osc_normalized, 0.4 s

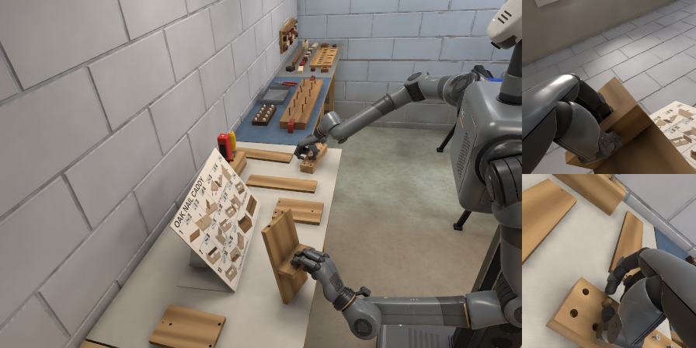R 632 -411 39, 0 0 -100, 99 -14 0, 6, tips 18 30 108, 25 63 109, 6 44 74, -13 40 67. L 501 259 143, 92 -34 -17, -13 15 -98, 9, tips 17 -32 123, 25 -58 125, 6 -57 124, -13 -55 121. Base. Camera 339 898 892, 31 -77 -57, -95 -31 -8

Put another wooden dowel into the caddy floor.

[-0.003, 0.000, -0.023, 0.000, 0.000, 0.000, 0.86, 0.000, 0.000, 0.000, 0.000, 0.000, 0.000, 0.000, 0.000, 0.000, 0.000, 0.000, 0.000, 0.000, 0.000, 0.000, 0.000, 0.000, 0.000, 1.00, 0.000, 0.000, 0.000, 0.000, 0.000, 0.000, 0.000, 0.000, 0.000, 0.000, 0.000, 0.000, 0.000, 0.000, 0.000]
